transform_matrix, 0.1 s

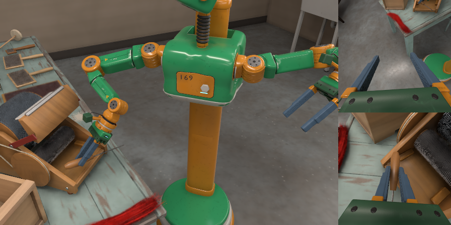R 397 -327 100, 55 -43 -71, -62 -79 -1, 20. L 290 325 346, 47 -60 -65, -86 -48 -17, 80. Camera 1038 221 827, -78 -27 -56, -33 95 -1
right matrix: 0.556 -0.619 0.555 0.397 -0.447 -0.785 -0.428 -0.327 0.701 -0.010 -0.713 0.100; gripper: 0.020
left matrix: 0.208 -0.859 0.468 0.290 -0.639 -0.482 -0.600 0.325 0.741 -0.174 -0.649 0.346; gripper: 0.080

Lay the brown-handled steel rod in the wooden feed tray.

right matrix: 0.575 -0.595 0.562 0.377 -0.425 -0.804 -0.417 -0.343 0.699 0.001 -0.715 0.098; gripper: 0.000
left matrix: 0.209 -0.858 0.470 0.290 -0.640 -0.483 -0.598 0.325 0.740 -0.176 -0.650 0.346
